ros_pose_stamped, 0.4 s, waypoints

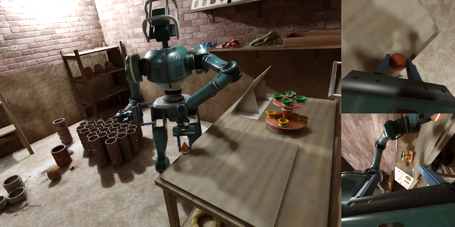R 234 -128 184, 19 98 11, 35 4 -93, 110. L 472 49 66, 38 -4 -92, -8 -100 1, 43. Base. Camera 1267 54 655, -90 -6 -43, 0 99 -13
right_pose: {position: {x: 0.2345, y: -0.1276, z: 0.1839}, orientation: {x: -0.665, y: -0.051, z: -0.199, w: 0.718}}
right_gripper: {position: 0.1100}
left_pose: {position: {x: 0.4717, y: 0.0494, z: 0.0658}, orientation: {x: 0.980, y: -0.039, z: 0.197, w: 0.012}}
left_gripper: {position: 0.0427}
base: {forward: 0.0000, left: 0.0000, turn_left: 0.000}

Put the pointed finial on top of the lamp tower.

left_pose: {position: {x: 0.4714, y: 0.0497, z: 0.0939}, orientation: {x: 0.980, y: -0.040, z: 0.197, w: 0.012}}
left_gripper: {position: 0.0328}
base: {forward: 0.0002, left: -0.0001, turn_left: 0.000}
